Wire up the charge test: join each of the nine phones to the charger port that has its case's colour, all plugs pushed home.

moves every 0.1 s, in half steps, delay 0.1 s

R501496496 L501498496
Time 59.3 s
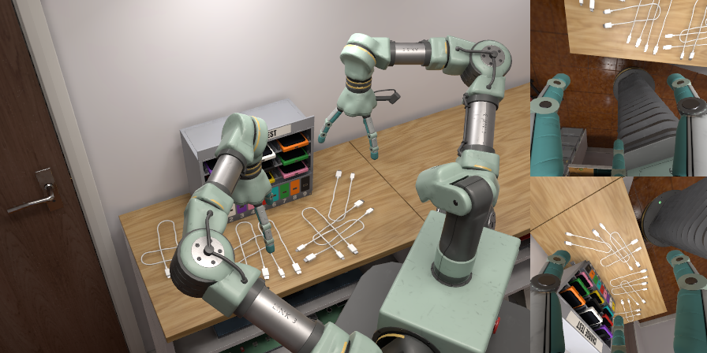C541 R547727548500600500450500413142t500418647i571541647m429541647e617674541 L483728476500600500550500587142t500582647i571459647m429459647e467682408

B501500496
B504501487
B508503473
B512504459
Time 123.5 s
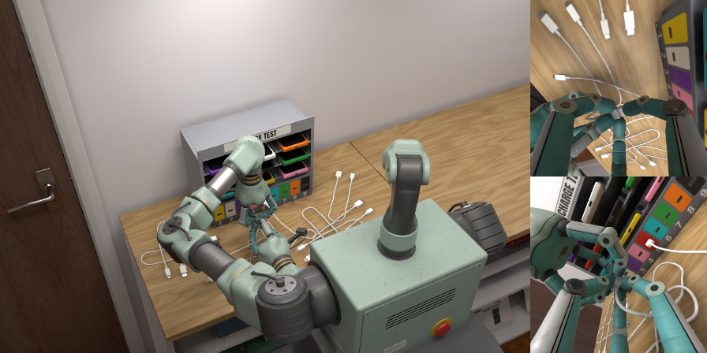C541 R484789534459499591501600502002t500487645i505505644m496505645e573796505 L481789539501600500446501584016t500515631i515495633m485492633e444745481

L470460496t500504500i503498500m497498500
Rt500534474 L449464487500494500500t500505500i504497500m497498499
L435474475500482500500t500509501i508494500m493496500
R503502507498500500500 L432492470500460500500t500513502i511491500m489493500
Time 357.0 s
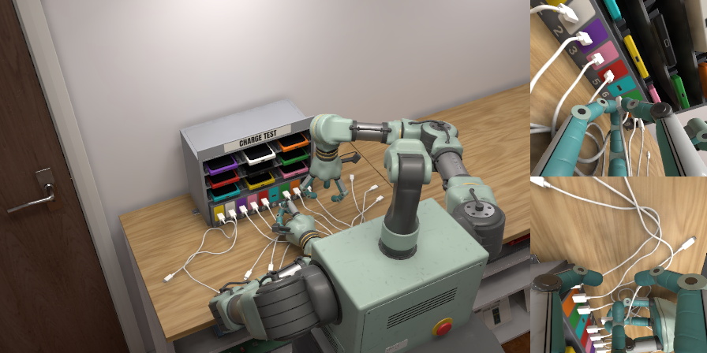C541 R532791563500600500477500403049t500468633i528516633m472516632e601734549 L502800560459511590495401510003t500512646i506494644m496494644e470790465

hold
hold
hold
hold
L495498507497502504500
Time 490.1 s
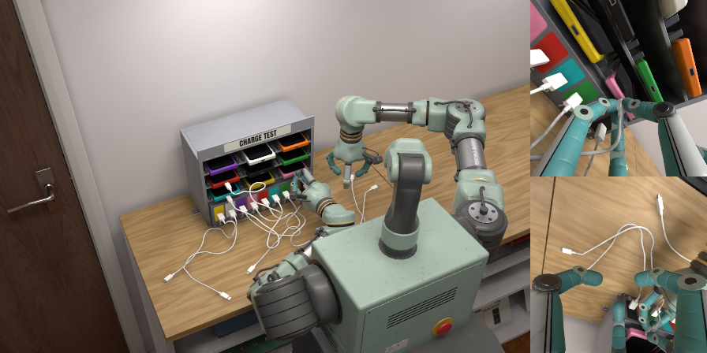C541 R549782571500600500406500467048t500468633i527516633m473516632e615718548 L514787578457509590496400508002t500513644i506495646m496495645e492789474

Lt500503499i506499500m493499500
Lt500504500i507499500m492499500
Lt500517501i519491500m481492501
Lt500524502i523488500m476488501
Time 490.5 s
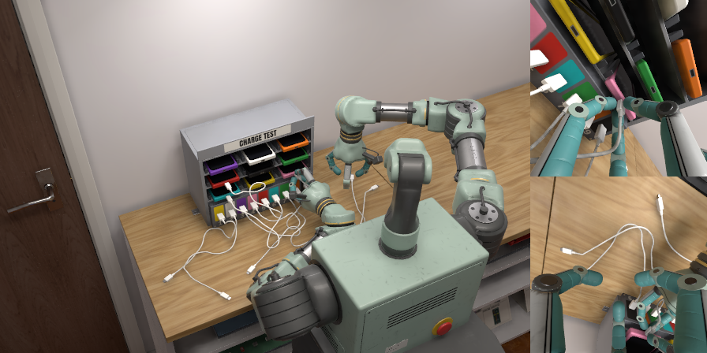C541 R549782571500600500406500467048t500468633i527516633m473516632e615718548 L514787578457509590496400508013t500517644i512494646m489493645e492789474

Lt500529502i525485501m474485502
Lt500528501i524485501m475485501
Lt500528501i524486501m472483500
Lt500526500i518489500m476486499
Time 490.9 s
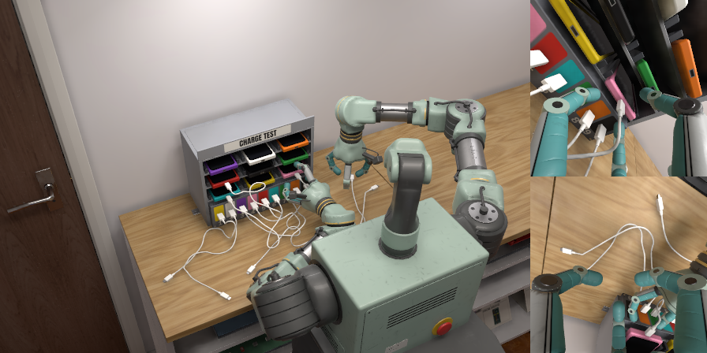C541 R549782571500600500406500467048t500468633i527516633m473516632e615718548 L514787578457509590496400508080t500550647i541477647m459477647e492789474

Lt500522498m488493499
Lt500515497i504497499m498499499
L499496496m502501500
L501496492m502501500
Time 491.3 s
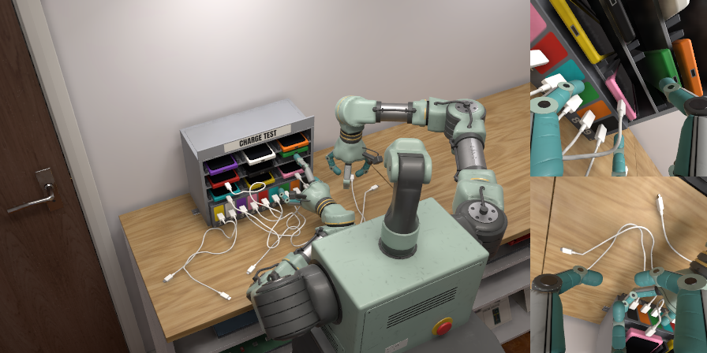C541 R549783571500600500406500467048t500468633i527516633m473516632e615718548 L513787579457509590496400508118t500573646i555469647m443468646e491789474

L504496484t500502499
L512496469t500501500
L521496451496500499500t500500501
L533500428488500496500t500493502
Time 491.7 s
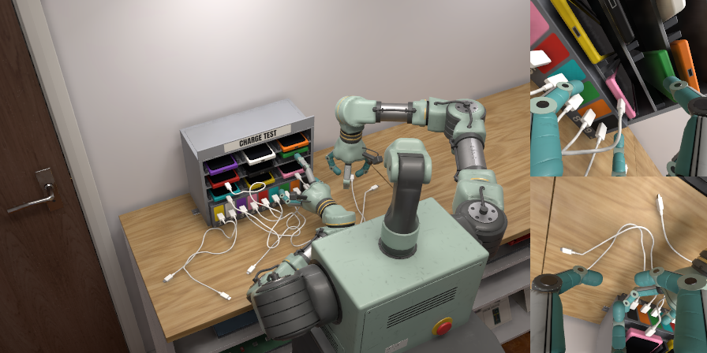C541 R549782571500600500406500467048t500468633i527516633m473516632e615718548 L514787577457509590496400508120t500576645i555469647m445468646e492789473

L539500411483500492500t500489502
L540496401480504483500t500488501
L535490398483508475500
L520476400493518465500e486536441
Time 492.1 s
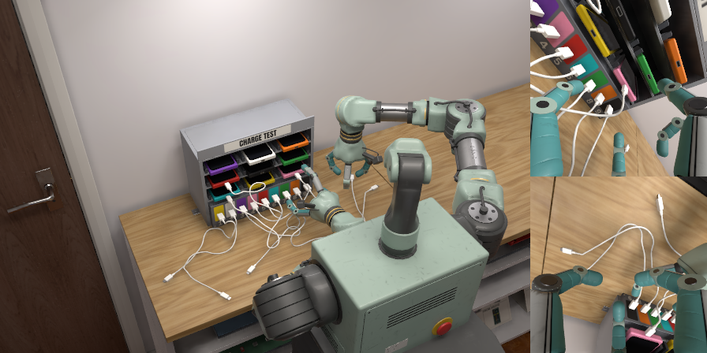C541 R549782571500600500406500467048t500468633i527516633m473516632e615718548 L520787565458517589492401515113t500567647i555469647m445468646e495795466

R499498494500502500500 L505466406505526454500e446530440
R503504482500508500500 L493454410516534446500
R507512463500518500500 L486448413525538441500
R520526434500532500500 L482444415529540438500
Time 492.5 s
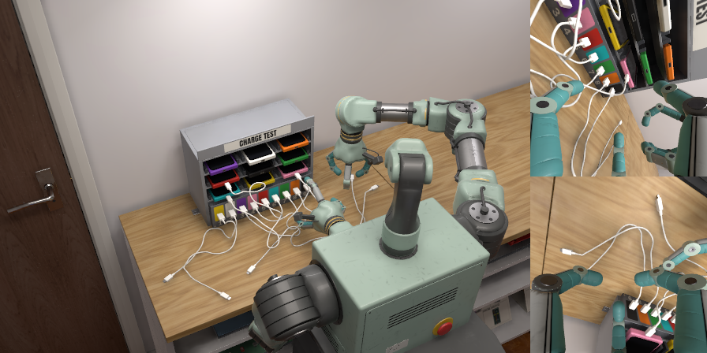C541 R549783570500600500405500468048t500468633i527516633m473516632e615718548 L523783550474525593473405518111t500563647i555469647m445468646e490801456

R529540407500546500500 L482446417531540438500
R537550384500558500500 L481446421531540440500
R541556372500566500500 L484452427528538445500
R539556370500568500500 L488460442523530455500
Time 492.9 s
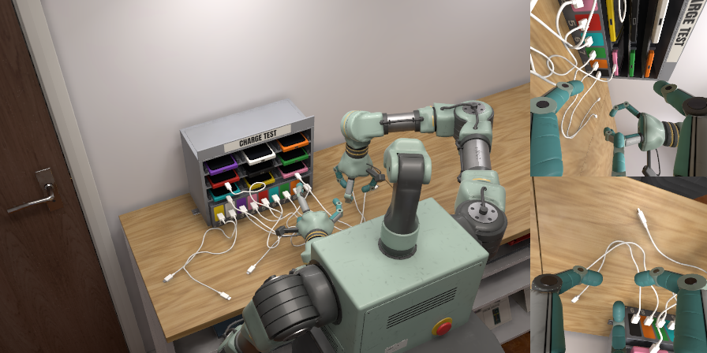C541 R553788558500600500401500489048t500468633i527516633m473516632e621719547 L521775538502514599446417513111t500563647i555469647m445468646e472803443

R538552378500564500500 L490470456517522468500
R530540401498550500500 L495482475511512481500
R522528428498536500500
R512516459498522500500
